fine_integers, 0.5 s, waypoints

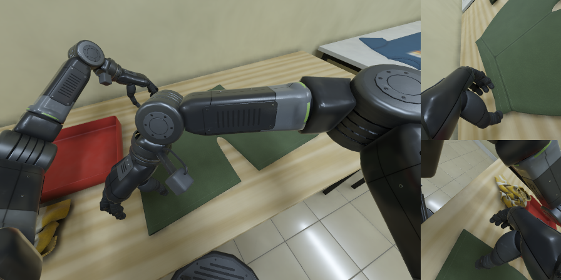R 254 203 95, 0 0 -100, -64 77 0, 84, tips 15 -1 126, 21 97 126, 4 99 125, -12 100 122, -28 98 106. L 627 386 75, 3 4 -100, -69 73 0, 48, tips 15 -15 124, 21 -78 125, 4 -79 125, -12 -79 122, -27 -80 109. Base. Head 11 40. Camera 161 20 455, 63 15 -76, 20 -98 -3
25423,20312,9542,-10620,29558,39,8408,1502,-104,12574,2103,9706,12615,403,9902,12524,-1241,9954,12165,-2767,9803,10564,62692,38606,7473,-11443,28768,317,4829,1514,-1519,12416,2084,-7843,12537,428,-7853,12531,-1215,-7869,12155,-2744,-8041,10919,0,0,0,2004,6994

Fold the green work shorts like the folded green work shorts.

25365,20330,7743,-10524,29643,45,7783,1497,-30,12394,2102,9117,12511,408,9048,12542,-1239,9207,12163,-2738,9261,10772,62754,38530,6649,-11527,28624,310,4683,1491,-1515,12407,2085,-7834,12532,428,-7753,12531,-1215,-7768,12155,-2743,-8023,10921,-1,0,-1,1983,7021
